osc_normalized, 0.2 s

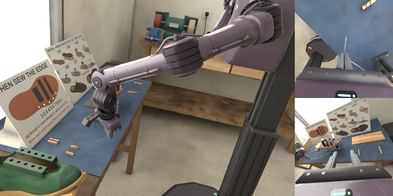R 399 -231 253, 84 28 -47, 15 -94 -29, 40. L 512 261 47, -5 -31 -95, 81 -57 14, 1. Base. Camera 269 1064 646, 13 -89 -44, -97 -21 14

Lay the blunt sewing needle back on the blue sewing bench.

[0.001, -0.003, -0.001, 0.000, 0.000, 0.000, 0.27, 0.036, 0.009, -0.087, 0.031, 0.153, 0.025, 1.00, 0.000, 0.000, 0.000]
